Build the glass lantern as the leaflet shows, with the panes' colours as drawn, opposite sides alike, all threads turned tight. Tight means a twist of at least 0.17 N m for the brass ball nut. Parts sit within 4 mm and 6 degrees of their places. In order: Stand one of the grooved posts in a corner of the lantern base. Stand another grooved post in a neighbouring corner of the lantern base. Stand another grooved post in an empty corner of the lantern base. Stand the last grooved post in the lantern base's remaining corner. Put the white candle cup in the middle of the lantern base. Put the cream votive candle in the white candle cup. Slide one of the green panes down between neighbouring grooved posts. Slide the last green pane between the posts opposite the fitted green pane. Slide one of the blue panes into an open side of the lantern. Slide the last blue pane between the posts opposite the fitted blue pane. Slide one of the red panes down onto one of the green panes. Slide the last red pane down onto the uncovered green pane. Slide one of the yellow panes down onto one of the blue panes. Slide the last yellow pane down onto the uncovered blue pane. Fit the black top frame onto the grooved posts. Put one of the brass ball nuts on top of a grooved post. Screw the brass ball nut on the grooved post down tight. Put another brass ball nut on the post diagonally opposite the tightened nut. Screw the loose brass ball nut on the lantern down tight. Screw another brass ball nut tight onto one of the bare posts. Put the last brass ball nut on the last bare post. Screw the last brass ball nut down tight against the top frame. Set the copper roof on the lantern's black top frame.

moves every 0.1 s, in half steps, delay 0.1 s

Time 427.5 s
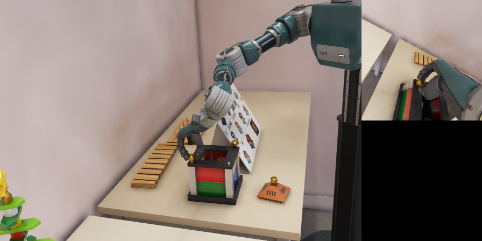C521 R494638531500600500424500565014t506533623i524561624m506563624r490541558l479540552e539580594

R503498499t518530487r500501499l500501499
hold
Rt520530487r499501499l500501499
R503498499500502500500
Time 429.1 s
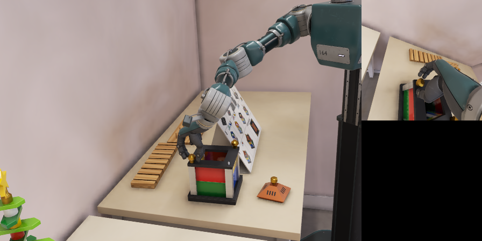C521 R494638530500600500430500571037t512521624i524572625m506574625r490540561l479540555e541579590

Rt503500501i499500501m500498501r500500502l500499504
Rr500500502
Rr500500502l500500504
Rr500500502
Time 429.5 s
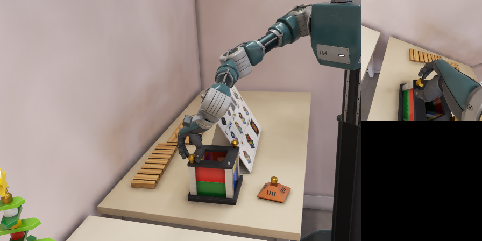C521 R494638531500600500430500571036t515521624i524572626m506572626r490540563l478539558e541579591

Rr500500502
Rr500500502
hold
R500498500
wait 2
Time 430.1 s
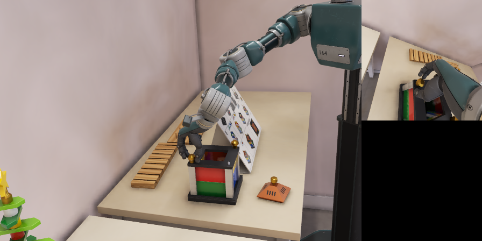C521 R494638531500600500430500571036t515521625i523572626m506572626r490540566l478539560e541579590

hold
R504480500e496486500
R504460500t500498500i500502500m500502500e490476502
R503440504500498500500
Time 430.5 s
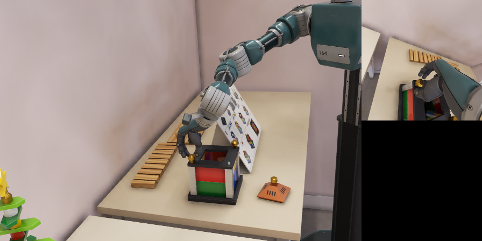C521 R494634530500600500430500571037t515521625i523572626m506572626r490540566l478539560e539577591

R499434511500496500500
R495438527500492500500
R488452544500488500500
R482470565500482500500
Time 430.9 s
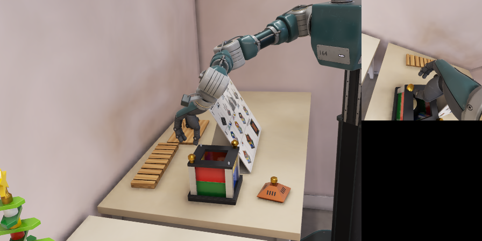C521 R492622536500600500426500567040t515519625i523574626m506574626r490540566l478539560e534572599

R477484583500474500500e464494603
R471500602500462500500e467496632
R467514614500450500500e478498651
R466524620502446501500e493500659
